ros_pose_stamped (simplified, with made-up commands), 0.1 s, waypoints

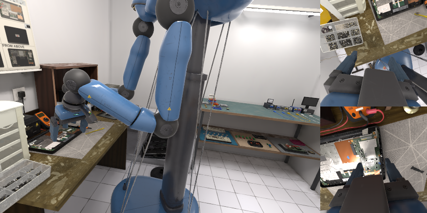R 481 -313 47, 6 -2 -100, -43 -90 -1, 66. L 403 89 186, 21 -29 -93, -82 -57 0, 94. Base. Camera 273 712 491, -32 -90 -29, -95 31 10
right_pose: {position: {x: 0.4811, y: -0.3132, z: 0.0468}, orientation: {x: 0.975, y: -0.219, z: 0.033, w: 0.003}}
right_gripper: {position: 0.0660}
left_pose: {position: {x: 0.4028, y: 0.0891, z: 0.1855}, orientation: {x: 0.872, y: -0.455, z: 0.162, w: 0.083}}
left_gripper: {position: 0.0940}
base: {forward: 0.0000, left: 0.0000, turn_left: 0.000}

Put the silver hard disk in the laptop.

right_pose: {position: {x: 0.4358, y: -0.3627, z: 0.0678}, orientation: {x: 0.969, y: -0.217, z: 0.115, w: 0.025}}
right_gripper: {position: 0.0740}
left_pose: {position: {x: 0.4022, y: 0.0893, z: 0.1863}, orientation: {x: 0.871, y: -0.456, z: 0.163, w: 0.082}}
base: {forward: 0.0001, left: 0.0003, turn_left: 0.000}
